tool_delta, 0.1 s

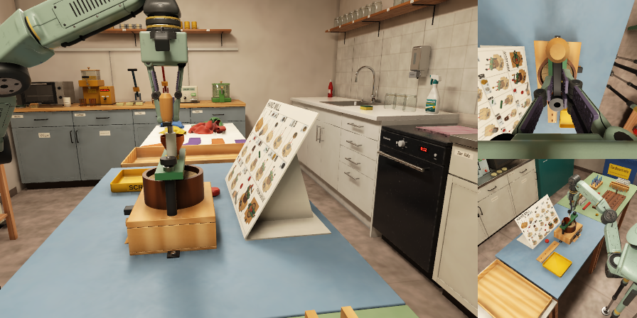R -140 67 647, -1 100 0, -99 -1 -16, 15. Base. Camera 337, 0 25 97, 100 1 0

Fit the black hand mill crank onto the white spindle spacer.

R500500512500500500485 B500500500
